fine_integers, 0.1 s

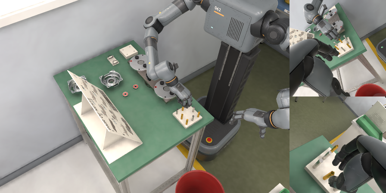R 447 37 78, -1 7 -100, -13 99 7, 23, tips 17 27 123, 25 66 125, 6 66 124, -13 40 67. L 449 377 243, 0 0 -100, 0 100 0, 96, tips 17 13 122, 29 -106 123, 6 -107 125, -18 -107 121. Base. Camera 1110 501 1124, -41 -47 -78, -74 68 -3
44666,3696,7803,2010,-31277,-1070,2263,1669,2711,12325,2525,6607,12453,560,6640,12444,-1306,3974,6670,44926,37748,24339,-52,31410,24,9600,1694,1268,12195,2906,-10601,12348,560,-10693,12458,-1799,-10700,12100,0,0,0

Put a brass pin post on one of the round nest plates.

44719,3811,7746,1998,-31278,-1080,2306,1677,2685,12330,2495,6632,12458,560,6622,12455,-1325,3974,6697,44973,37941,24162,-61,31421,-14,9600,1694,1266,12196,2906,-10599,12348,560,-10692,12458,-1799,-10700,12100,0,0,0
